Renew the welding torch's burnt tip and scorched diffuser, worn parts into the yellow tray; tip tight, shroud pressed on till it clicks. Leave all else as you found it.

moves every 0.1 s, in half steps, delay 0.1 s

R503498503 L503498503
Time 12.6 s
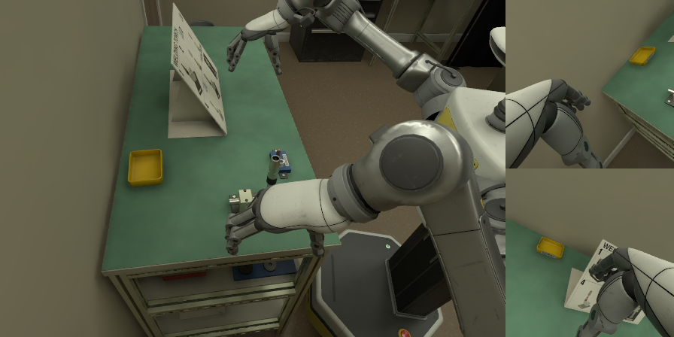C548 R509603431500600500401500513104t509490633i525612635m507613635r489613631e573587498 L517601306500600500599500487104t509510633i525388635m506387635r489387631e583602243

R504494501 L504492501
R502482500e498486498 L502480500e495486503
R502464500e498470498 L502464500e493470503
R503448503e498458498 L503450503e491458504
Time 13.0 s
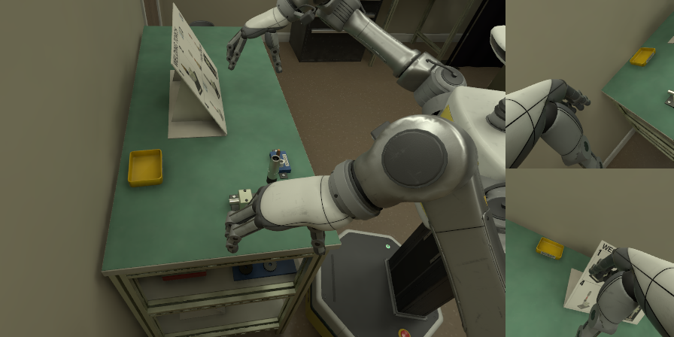C548 R509599431500600500401500513104t509490633i525612635m507613635r489613631e573584497 L516597306500600500599500487104t509510633i525388635m506387635r489387631e583598243

R503450503e498456498 L505450503e491458504
R503454503e498458498 L503454503e493460503
R502456500e498460498 L502456502e495460503
R502460500e498464500 L502458502e495462503
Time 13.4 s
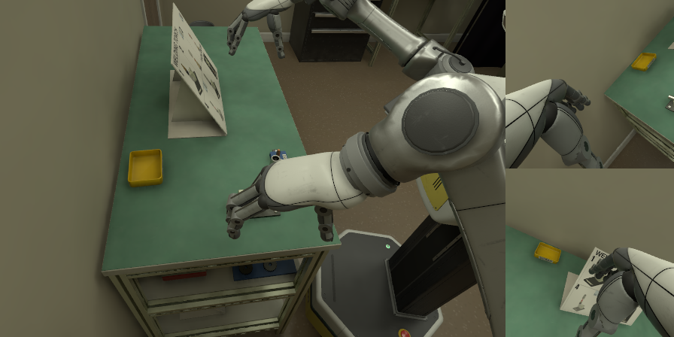C548 R509589431500600500401500513104t509490633i525612635m507613635r489613631e573574497 L517587306500600500599500487104t509510633i525388635m506387635r489387631e583589244

R503462503e498464500 L504460501e496464501
R503462503e498464500 L504460501e496464501
R503468503e498468502 L503466503e498466500
R504482501e498482502 Le498478500
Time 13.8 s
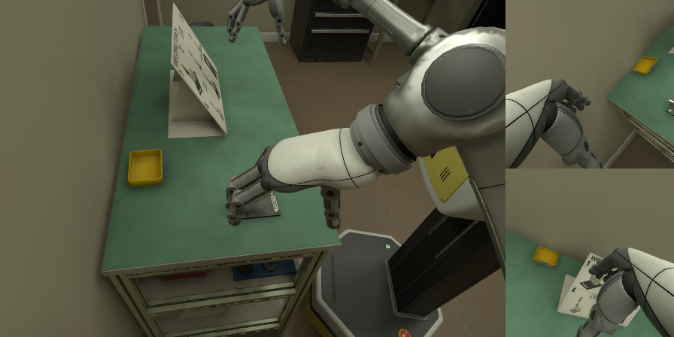C548 R509583431500600500401500513104t509490633i525612635m507613635r489613631e573568497 L517580306500600500599500487104t509510633i525388635m506387635r489387631e583583244

hold
L502500500
hold
hold
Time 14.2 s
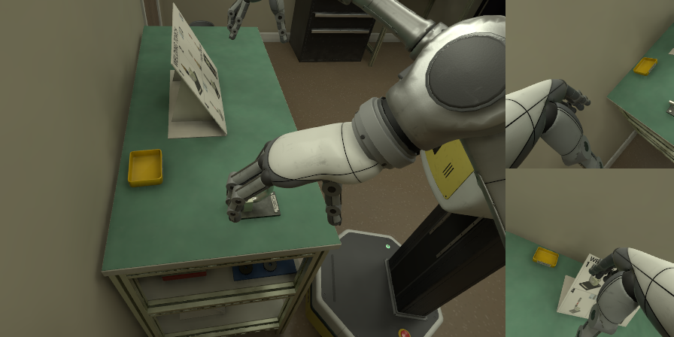C548 R509582431500600500401500513104t509490633i525612635m507613635r489613631e573566498 L516579306500600500599500487104t509510633i525388635m506387635r489387631e583580243

B500500501
B503501510
B508502526
B512504543
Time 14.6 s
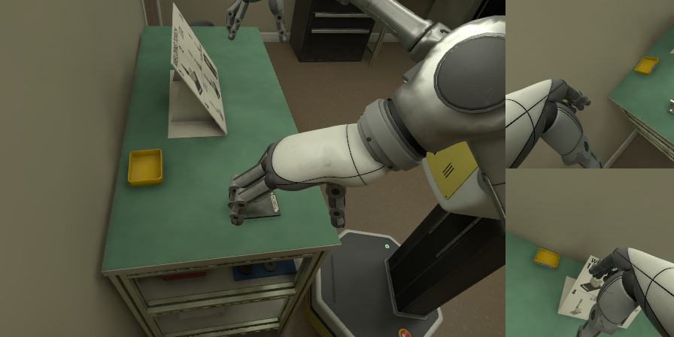C548 R508581428500600500401500511104t509490633i525612635m507613635r489613631e571566497 L518579304500600500599500489104t509510633i525388635m506387635r489387631e584580242

B515505552
B515505551
B512504540
L507494505 B506502521
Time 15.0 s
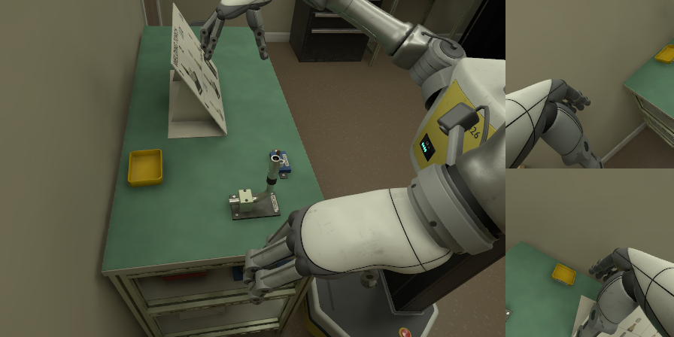C548 R496582404500600500400500497104t509490633i525612635m507613635r489613631e551566482 L523580282500600500600500503104t509510633i525388635m506387635r489387631e598580232

hold
hold
hold
hold
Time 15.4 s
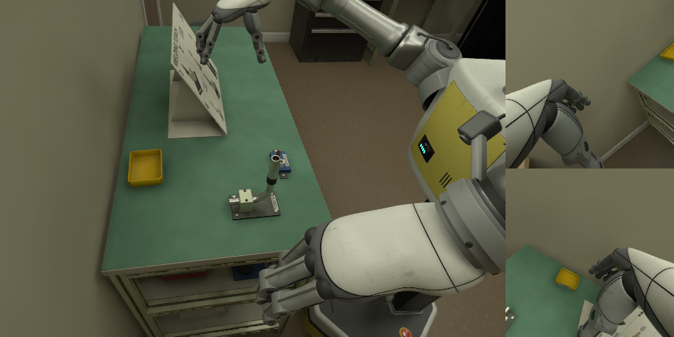C548 R495581402500600500400500495104t509490633i525612635m507613635r489613631e546566478 L525579280500600500600500505104t509510633i525388635m506387635r489387631e602580230

hold
hold
hold
hold
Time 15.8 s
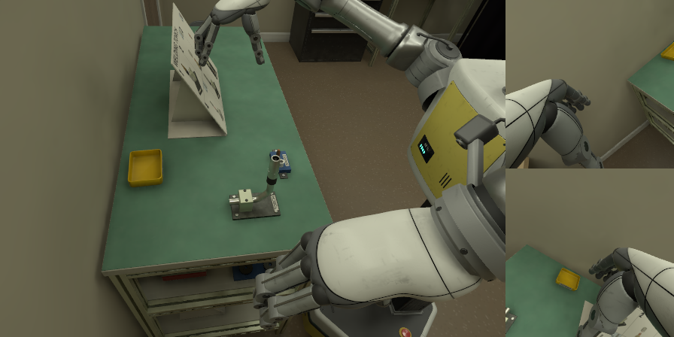C548 R495582401500600500400500495104t509490633i525612635m507613635r489613631e546566478 L525579279500600500600500505104t509510633i525388635m506387635r489387631e602580230

hold
hold
hold
Lr500505501
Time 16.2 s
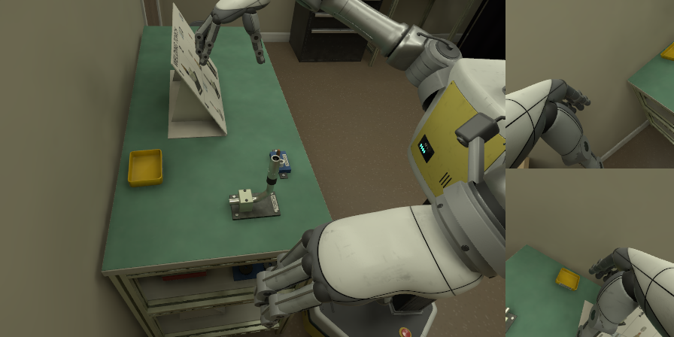C548 R495582401500600500400500495104t509490633i525612635m507613635r489613631e546566478 L525579280500600500600500505104t509510633i525388635m506387635r489387631e602580230

Lr499529498
Li501500500r499563474
Lr500560447
Lr506531450
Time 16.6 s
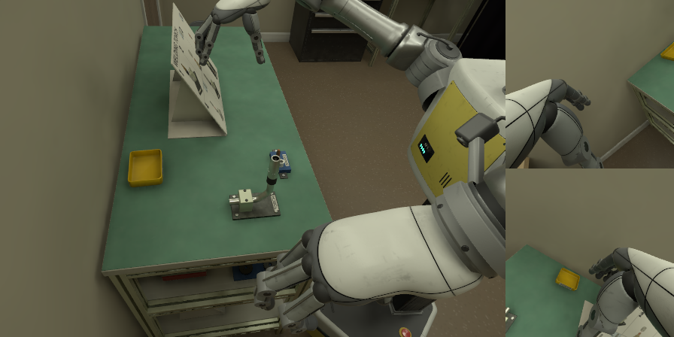C548 R495581401500600500400500495104t509490633i525612635m507613635r489613631e546566478 L525579280500600500600500505104t509510633i526388635m506387635r488451603e602580230

Lr501506473
Lr500501492
Lr500500494
hold
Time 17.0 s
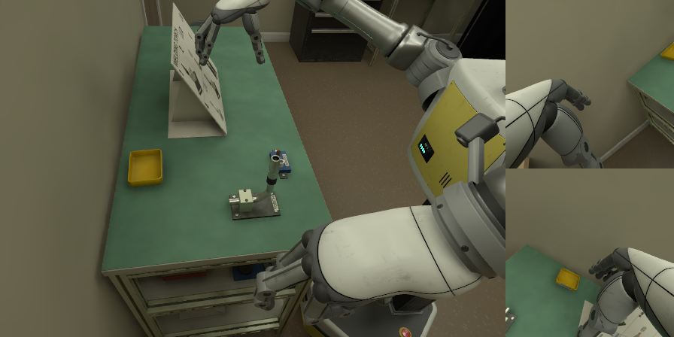C548 R495581401500600500400500495104t509490633i525612635m507613635r489613631e546566478 L525579280500600500600500505104t509510633i526388635m506387635r489458574e602580230

Ri498500500m499486499r500495501
Ri495500500m498458489r499471498
Ri493500500m500441463r499437474
Ri494500499m501455449r500441447
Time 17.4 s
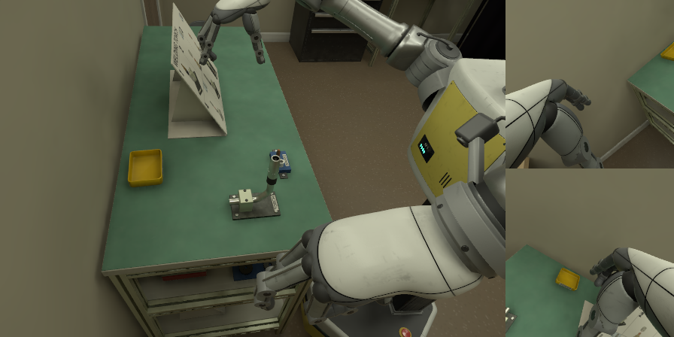C548 R495581401500600500400500495090t509490633i521612635m505579628r487590631e546566478 L525579280500600500600500505104t509510633i526388635m506387635r489457571e602580230

Rm502481461r504469450
Rr501493473
Rr501498491
Rr500500494
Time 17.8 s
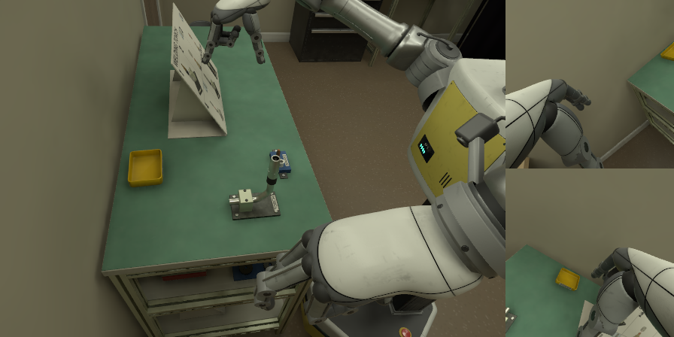C548 R495581401500600500400500495071t509490633i517608636m506547581r489542575e546566478 L525579280500600500600500505104t509510633i526388635m506387635r489457571e602580230

Rm500500499
R504504500497502497500
R509514493495508491500r500501500e498498495
R516528487489518485500e499492493
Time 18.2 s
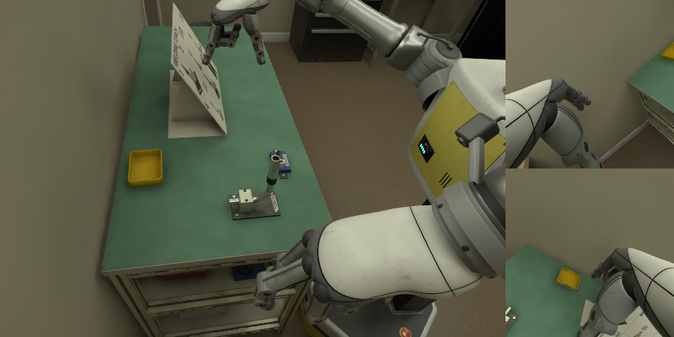C548 R496583400503600498400503497071t509490633i517608636m506547580r489543571e545566478 L525579280500600500600500505104t509510633i526388635m506387635r489457571e602580230

R521538481486526477500e499488491
R526546479482536471500e500486489
R529554477480546465500e499484487
R531558483482558460500e500482485
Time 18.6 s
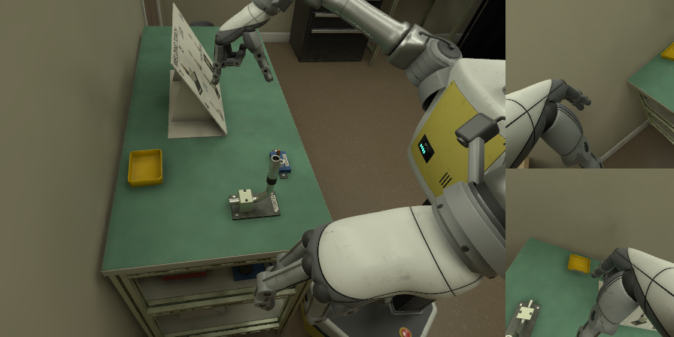C548 R500591395518597486403520517071t509490633i516608636m506547580r489544572e546563477 L525579280500600500600500505104t509510633i526388635m506387635r489457571e602580230

R531560487484570456500e501478483
R529558493486580455500e503476484
R526554500491590455500e502478486
R520550510495598455500e502480486
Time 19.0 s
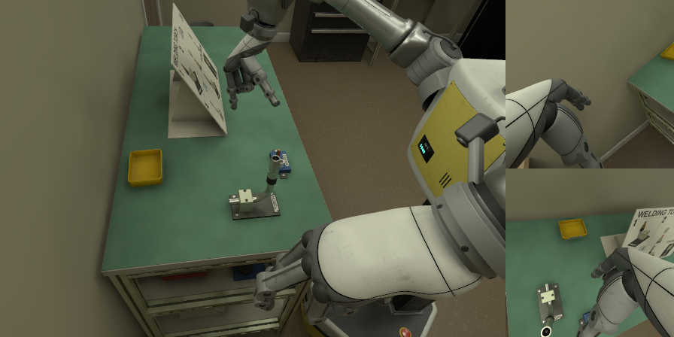C548 R507604391533586461435550557071t509490633i516608636m506547580r489544572e546558474 L525579280500600500600500505104t509510633i526388635m506387635r489457571e602580230

R512546518503604458500e504476484
R505540524507606462500e506476485
R503532529511604463500e505478487
R498526536514600467500e505480489
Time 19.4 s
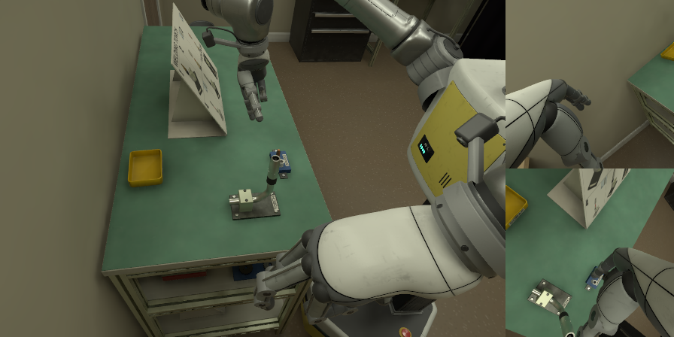C548 R508613394519579442507558581071t509490633i516608636m506547580r489544572e548553472 L525579280500600500600500505104t509510633i526388635m506387635r489457571e602580230

R495520537516592472500e505480489
R494514534517582475500e504486491
R493508532516568478500e501492492
R495506526513554484500e501492492
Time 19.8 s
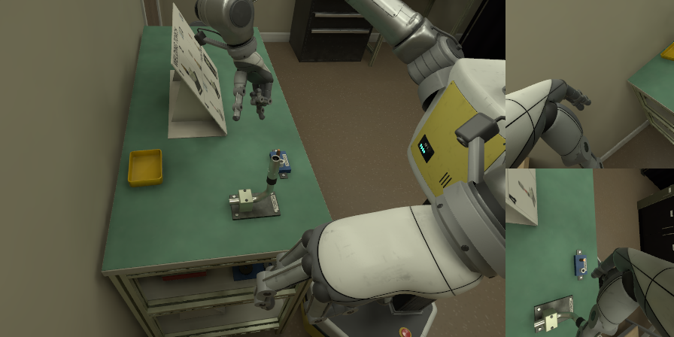C548 R506617402497585447570540559071t509490633i516608636m506547580r489544572e550548470 L525579280500600500600500505104t509510633i526388635m506387635r489457571e602580230

R498504521508538490500e502494496
R501500513505522493500e500498496
hold
hold
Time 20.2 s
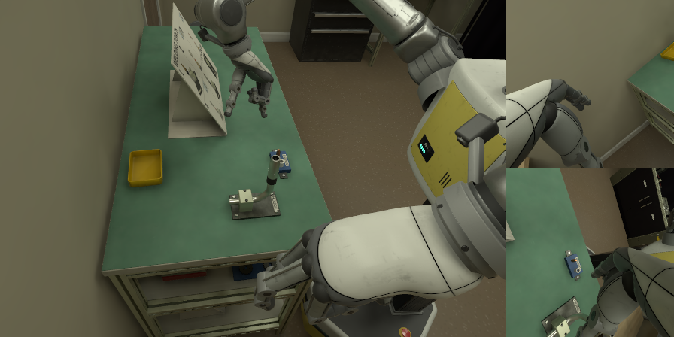C548 R505618405492587452583533546071t509490633i516608636m506547580r489544572e551547470 L525579280500600500600500505104t509510633i526388635m506387635r489457571e602580230

hold
hold
hold
R505498504
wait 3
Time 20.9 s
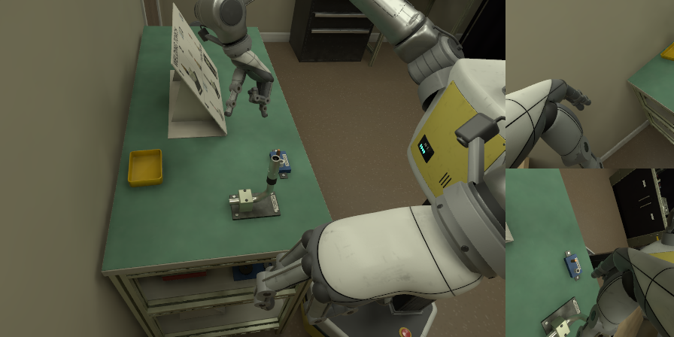C548 R505618405492587452582533546071t509490633i516608636m506547580r489544572e551547470 L525579280500600500600500505104t509510633i526388635m506387635r489457571e602580230

Rt501505501i500499500 L502512536500514500500t501495501i500504501m500503500
Rt502509501i500496500 L502528572501528498500t501491501i500508501m500507500
Rt502511500i500494499 L500540602501540498500t502489500i500510500m500510500
Rt502510500i500496499 L499544617501548498500t502490500i500509500m500510500
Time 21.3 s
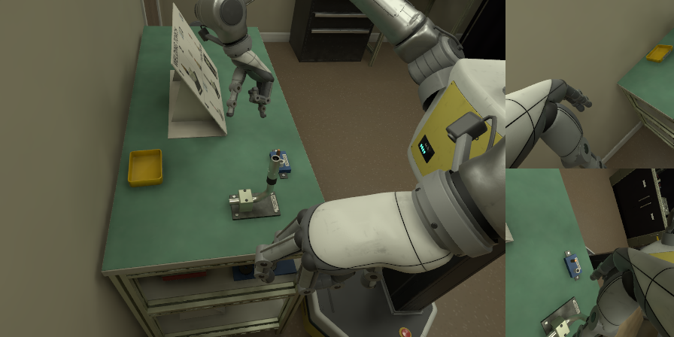C548 R505618405492587452582533546059t510499634i516601637m506547580r489544572e551547470 L525584292501600500599499487089t510501634i526397636m506395635r489457571e595584232

Rt502510500i500497498 L499546626503550499500t502491500i500509500m500510500
Rt502510500i500495499 L498544627503550499500t502491500i500510500m500510500
Rt502510500i500493499 L500542630502550501500t502490500i500510499m500511500
Rt502510500i500491500 L500540630502550501500t502489500i500509500m500511500
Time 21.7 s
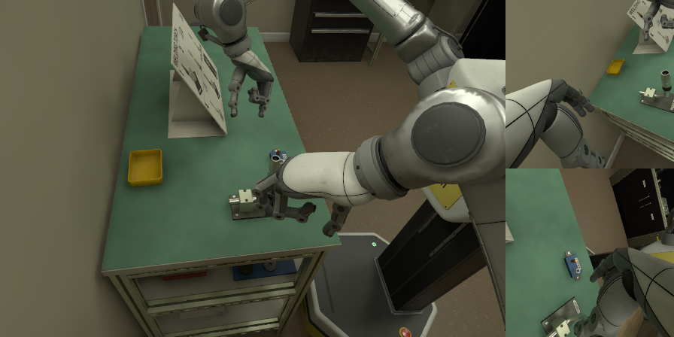C548 R505618405492587452582533546042t512512634i517593635m506547580r489544572e551547470 L524594318502600499588498453064t512489634i526409635m506408635r489457571e579591240

Rt502510500i500490500 L500540630504550502500t502490500i500509500m500511500
Rt501509500i499489500 L498540627502548501500t501491500i500510500m500510500
Rt501507500i499489500 L498540627502548501500t500492499i500505499m500505499
Rt501506500i500490500 L498540629502548501500t500502500i500501500m500501500
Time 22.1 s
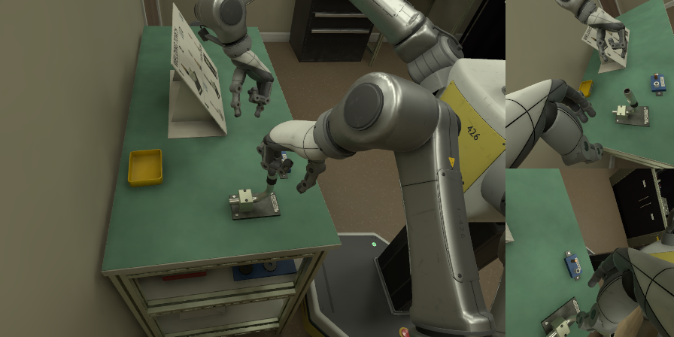C548 R505618405492587452582533546026t514522634i516582635m507547580r489544572e551547470 L523602341502600499570498429042t514478634i526420635m506420635r489457571e566597250

Rt501507500i500489500 L498542627504546502500t500501500i500502500m500502500
Rt501507500i500495500 L499544621503544503500t500496500
Rt500502500i500495500 L499542600503536503500t502479495i499510498m500509497r500499498
Rt500503500 L500538572501526503500t500499500i500501500m501500500r500499500e471538559
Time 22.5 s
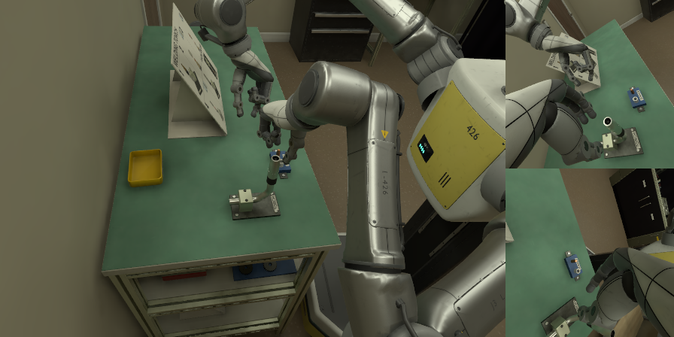C548 R505618405492587452582533546013t515530634i516571636m507547580r489544572e551547470 L522612368501600499541499409029t515470633i525425635m506425634r489457570e550605272

Rt500507498i501490497m500500499r500500499 L502524538501514503500i500498501r500500501
Rt500499500i500499500m500500501r500499500 L502508512m500496502
Rt500501500i500499500m500500501r500499500 L503498499502500501500
Rt500510498i501491498m500500498r500500498
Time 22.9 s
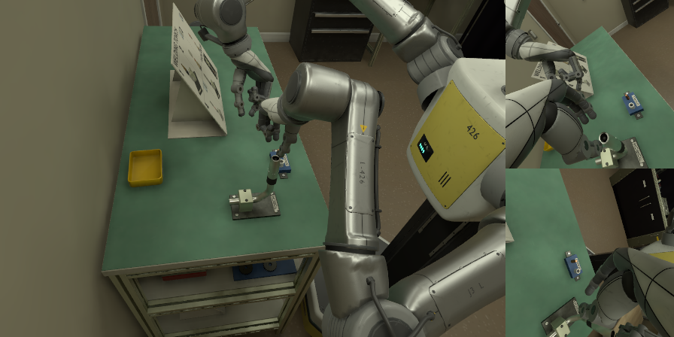C548 R505618405492587452582533546009t516532634i517567635m507547580r489543571e551547470 L522615373500600500535500406037t514475634i525423636m507422635r489457571e548608276

Rt500499500i500502500m500501500r500501500
Rt499497501i499505501m500500501
Rr500500501
R501498498
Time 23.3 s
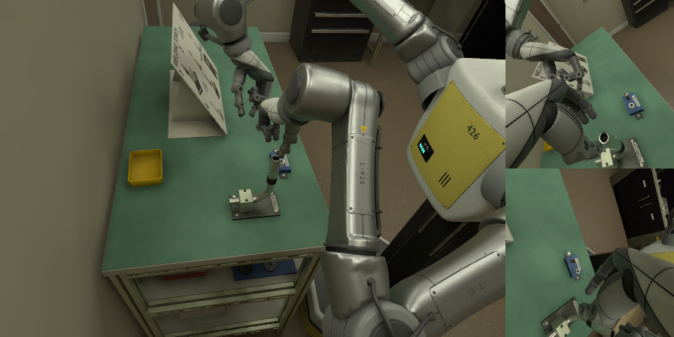C548 R505618405492587452582533546009t516533634i517568635m507547581r489544571e551547470 L522615373500600500535500406037t514476634i525423636m507422636r489457571e548608276

hold
R503498499
hold
hold
L505522498
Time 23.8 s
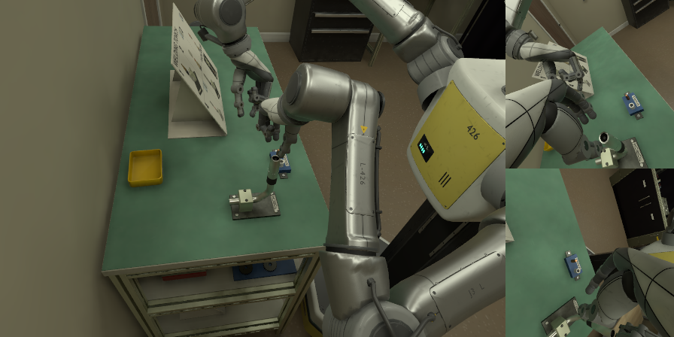C548 R505618405492587452582533546009t516532634i516568635m507547581r489543571e551547470 L522615373500600500535500406037t514476634i525423636m507422636r489457571e548608276

L506548496
L504560495
L503560497
L504558500
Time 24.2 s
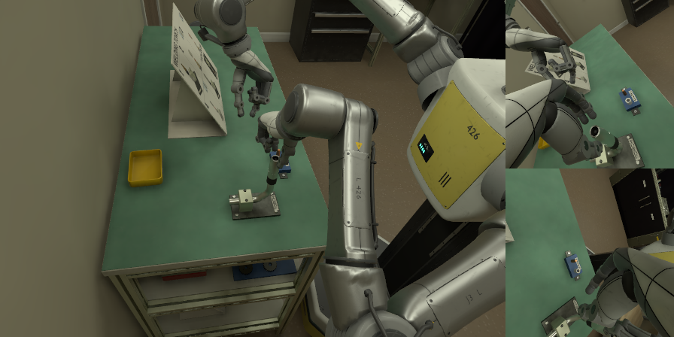C548 R505618405492587452582533546009t516532634i516568635m507547581r489543571e551547470 L522625373500600500535500406037t514476634i525423636m507422636r489457571e550614274

L504550502
L503528499
L503510499
hold
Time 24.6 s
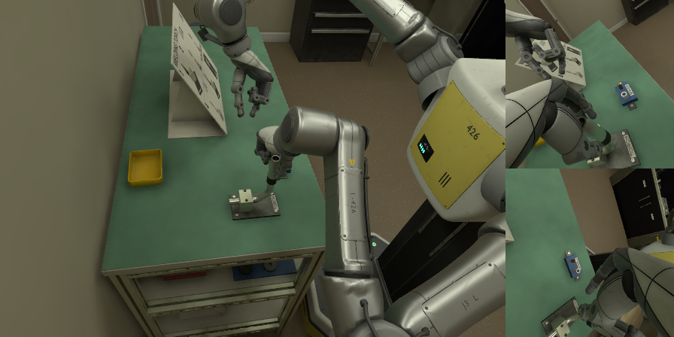C548 R505618405492587452582533546009t516532634i516568635m507547581r489543571e551547470 L523633373500600500535500406037t514476634i525423636m507422636r489457571e552621273

hold
L502498501
L502500501t500499501i500503500m500502500
Lt501496501i500506500m500506500
L502500501t501495500i500506500
Lt501494500i500506500m500506500
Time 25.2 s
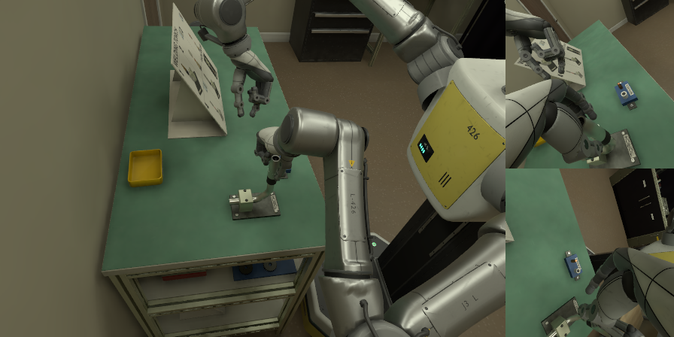C548 R505618405492587452582533546009t516532634i516568635m507547581r489543571e551547470 L523634373500600500535500406031t515473635i525427636m507426636r489457571e552621273

Lt501495500i500506500m500506500
Lt501496500i500506500m500506500
Lt500500499i500506500m500506500
Lt500498499i500502499m500501499
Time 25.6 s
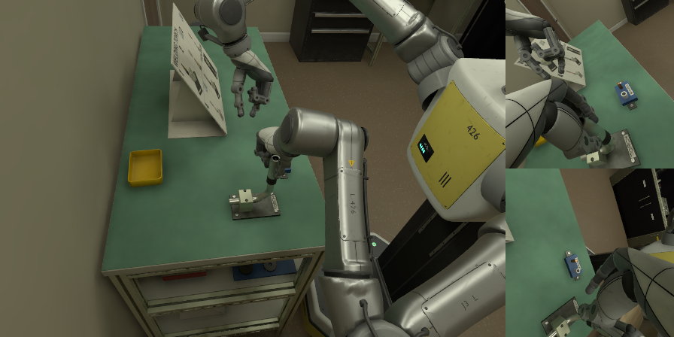C548 R505618405492587452582533546009t516532634i516568635m507547581r489543571e551547470 L523634373500600500535500406020t515469635i526433636m507433636r489457571e552621273

Lt501486496i499507497m500505497r500500499
Lt503474492i498511495m500510495r500500497
Lt504467488i497516495m499514494
Lt503469488i497516495r500500497
Lt503470488i497516494m499514494r500500497
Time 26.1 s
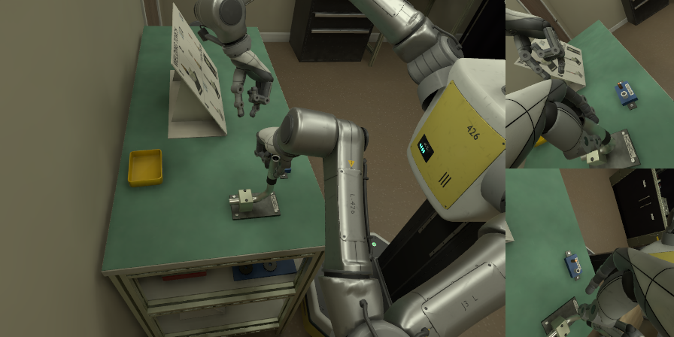C548 R505618405492587452582533546009t516532634i516568635m507547581r489543571e551547470 L523634373500600500535500406016t516467634i526435635m507434635r489457569e552621273

Lt503470488r500500497
Lt503470488r500500497
Lt503470488m500513494r500499497
Lt503470488r500499497
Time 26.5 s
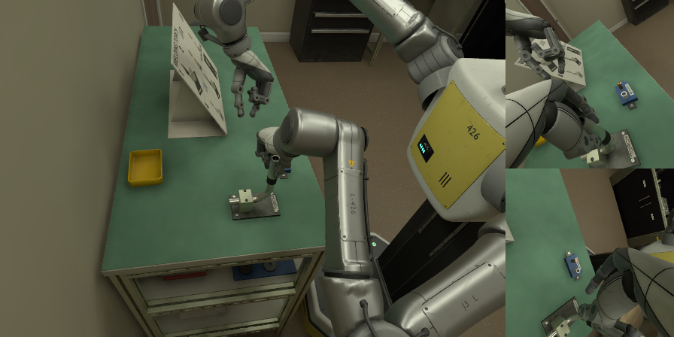C548 R505618405492587452582533546009t516532634i516568635m507547581r489543571e551547470 L523634373500600500535500406016t516467634i526435636m506435635r489456565e552621273

L502494501t503470488r500499497
L502490501t503470488
L502486501t503470488r500499498
L502484501t503470488r500498499
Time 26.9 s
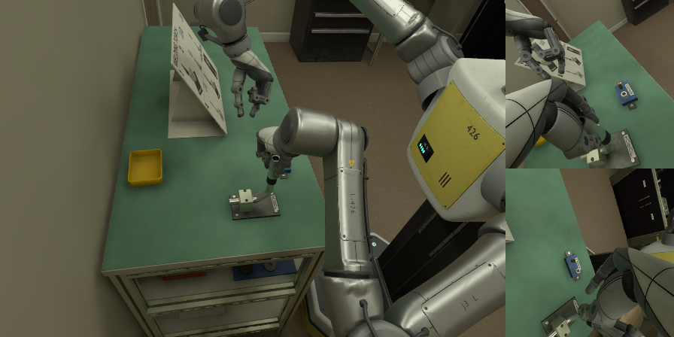C548 R505618405492587452582533546009t516532634i516568635m507547581r489543571e551547470 L523633373500600500535500406016t516467634i526435636m506435635r489455561e552621273

L503486499t503470488
L503492499t503470488
L503494499t503470488
Lt502470488
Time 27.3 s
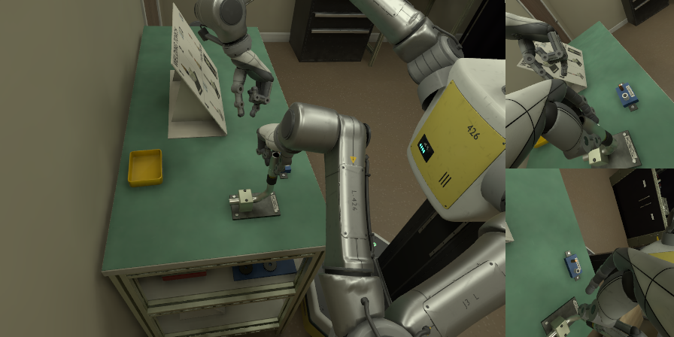C548 R505618405492587452582533546009t516532634i516568635m507547581r489543571e551547470 L523631373500600500535500406016t516467634i526435636m506435635r489453560e552620273

Lt502470488
Lt502470488
Lt502470488
Lt502470488
L502484501t502474491i497514495m500511495
L502460501t501476491i498513495m500510495
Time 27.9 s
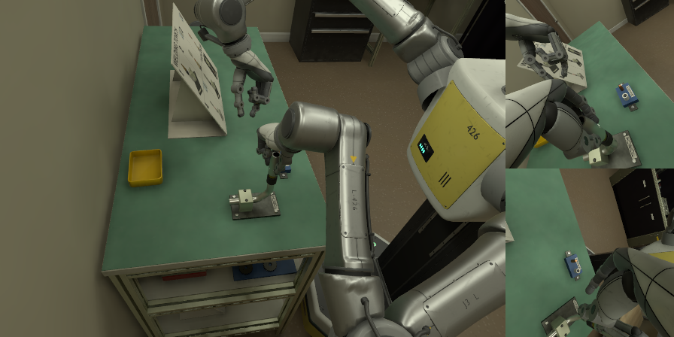C548 R505618405492587452582533546009t516532634i516568635m507547581r489543571e551547470 L523631373500600500535500406016t516467634i526435636m506435635r489453560e552619273

L503440499t501478493i498512496m500509496
L503430499t501480493
L486446492t500481494i497511496m500508496
L458478480503498499500t500482494
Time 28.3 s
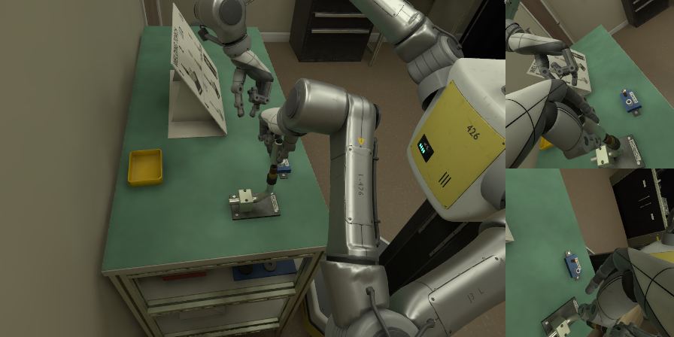C548 R505618405492587452582533546009t516532634i516568635m507547581r489543571e551547470 L522618372500600500535500406016t516467634i526434636m507434635r489453560e549610274

L431514469503496497500t500482494
L411542458503496497500t500482494i499510496m499507497
R510498482505506498500 L402556454503496499500t500482495
R525496456516514494500 L398562453502494501500t500482495i498510497
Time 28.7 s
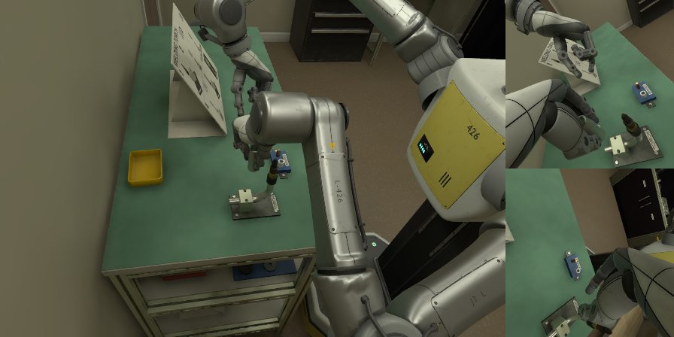C548 R505618404492588453583532545009t516532634i516568635m507547581r489543571e550546469 L504625365502600502538501407016t516467634i526435635m506434635r489453560e551614272

R540490426527522487500 L398562453501494503500t500483495
R550484402537528483500 L399560451499494502500t500483495
R556482393542534483500e482482369 L398560453499494502500t500483495
R555482395542536483500e489486365 L398560455498494504500t500483495
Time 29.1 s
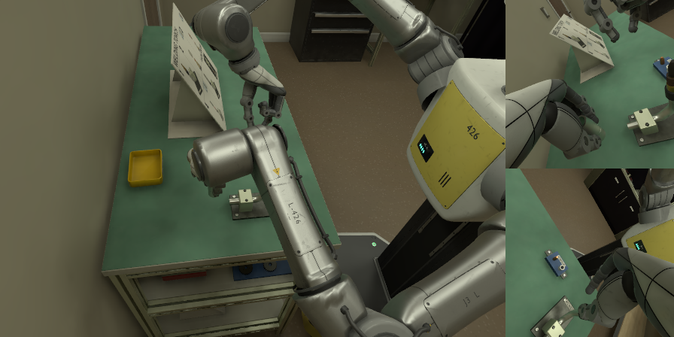C548 R515616387495597478593513533009t516532634i516568635m507547581r489543571e547542449 L482638355503600503541501409017t516467634i526434636m506434635r489453560e550618275

R548488412536534487500 L397558457498494504500t500483495
R538502436527526492500 L397554457496494505500t500483495
R526510463518516494500 L407548463496494505500t500483495
R512506488 L427540472496494505500t500483495
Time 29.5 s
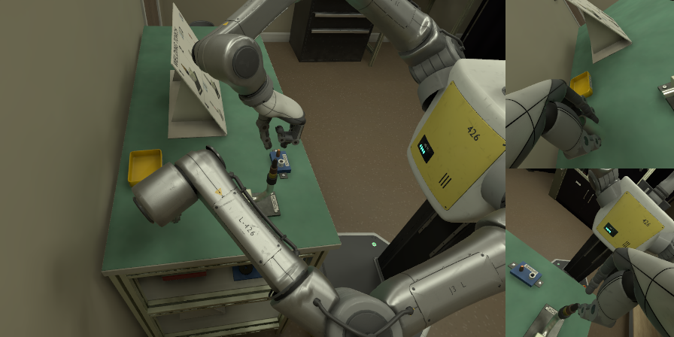C548 R523616373500600500599500516009t516532634i516568635m507547581r489543571e546541430 L461650345502600502545500411017t516467634i525434636m506434635r489453560e546618284

L453524482t500483495
L481510494t500483495
R504498502 Lt499483495
L504496500498500504500t499483495
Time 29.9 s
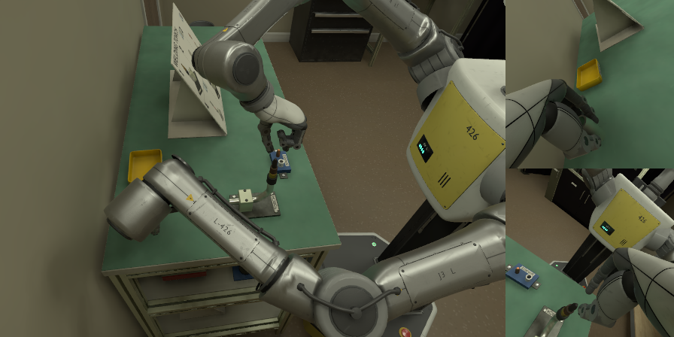C548 R523616372500600500599500516009t516532634i516568635m507547581r489543571e546541430 L454653343501600501546500411017t516467634i525434636m506434635r489453560e544617289

Lt499483495
Lt499483495m501506498
Lt499483495
L503498503t499483495
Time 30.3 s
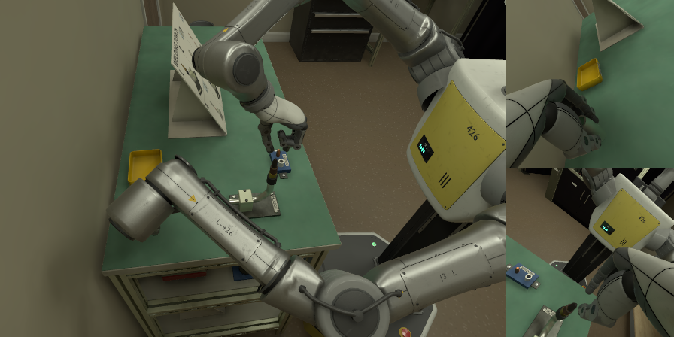C548 R523616372500600500599500516009t516532634i516568635m507547581r489543571e546542430 L454653343500600500546500411017t516467634i526434636m507434635r489453560e544617288

R503498503 L502496505t499483495
Lt499483495m499507497
R503498503 Lt499483495
Lt499483495
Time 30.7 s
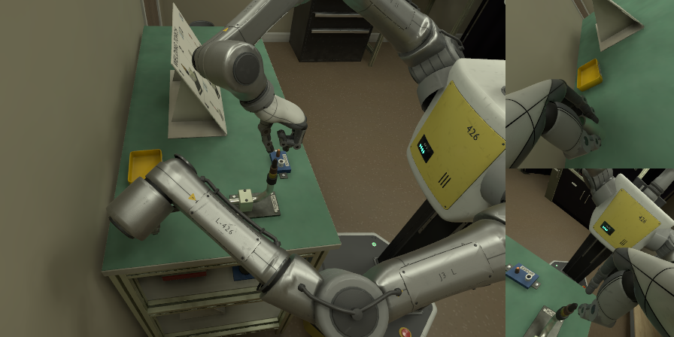C548 R523616373500600500599500516009t516532634i516568635m507547581r489543571e546542430 L454653343500600500546500411017t516467634i526434636m507434635r489453560e544617289

Lt499483495
R504502502 Lt499483495
R503524503 Lt499483495
R501548503 Lt499483495
R501558503 L504498502t499483495
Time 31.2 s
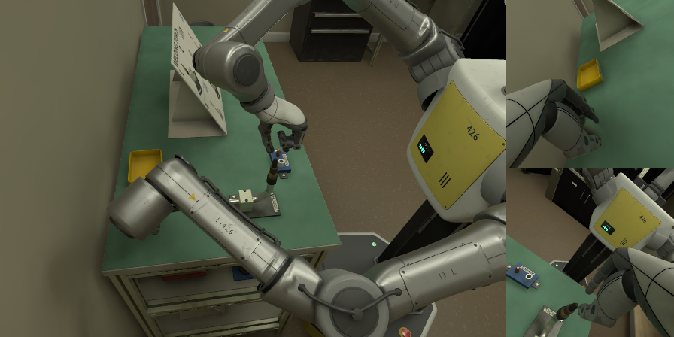C548 R523620373500600500599500516009t516532634i516568635m507547581r489543571e545544430 L454653343500600500546500411017t516467634i526434636m507434635r489453560e544617289

R502550501 Lt499483495
R504530502 Lt499483495
Lt499483495
Lt499483495
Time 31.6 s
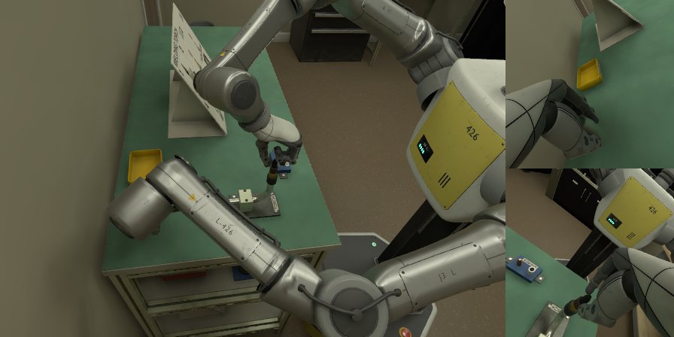C548 R523629373500600500599500516009t516532634i516568635m507547581r489543571e543548430 L454653343500600500546500411017t516467634i526434636m507434635r489453560e544617288

Rt500502500i500499500 Lt499483495
Rt501505500i501496500 Lt499483495
Rt501505500 Lt499483495
Rt501505500i500496500 Lt499483495
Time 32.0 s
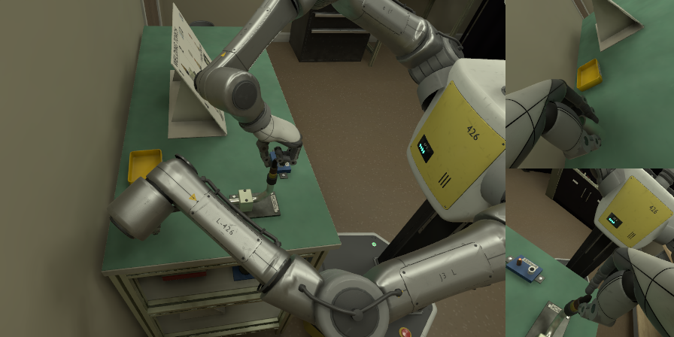C548 R523628373500600500599500516005t516535634i517566635m507547581r489543571e543547430 L454653343500600500546500411017t516467634i526434636m507434635r489453560e544617288

Rt500499500i500496500 Lt498483495
Rt500499500i500496500 Lt498483495
Rt500502500i500499500 Lt498483495
Rt502519494i503485494m500500498r500500499 Lt498483495
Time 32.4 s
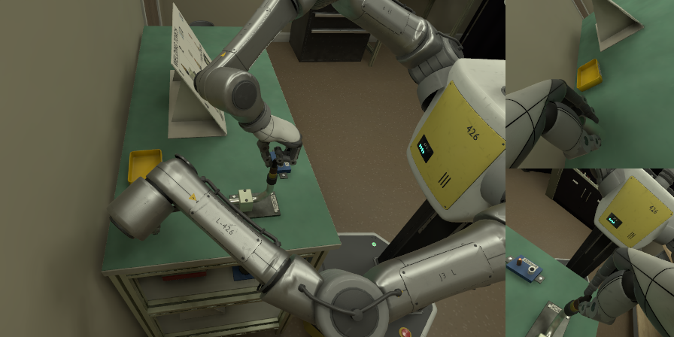C548 R523628373500600500599500516003t516536635i517562636m507547581r489543571e543547430 L454653343500600500546500411017t516467634i526434636m507434635r489453560e544617288

Rt504534485i506470484m500500496r500500497 Lt498483495
Rt506543477i508461476r500500497 Lt498483495
Rt506542477m500500497r500500497 Lt498483495
Rt504535483i506467482m500500497r500500497 Lt498483495
